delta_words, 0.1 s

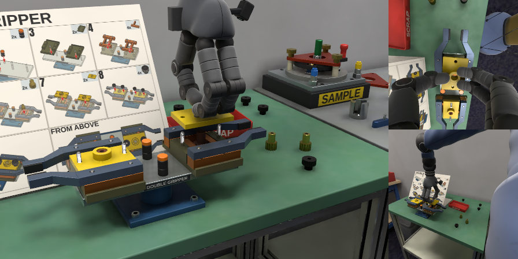R 12 224 632, 1 100 -1, 46 -1 -89, 14, tips 0 -19 158, 15 16 159, -15 19 160. Camera 362, 0 38 93, 100 0 0

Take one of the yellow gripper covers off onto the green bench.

R right 18 up 7 away 26 tipright 1 close 14t500516490i500487493m500483490
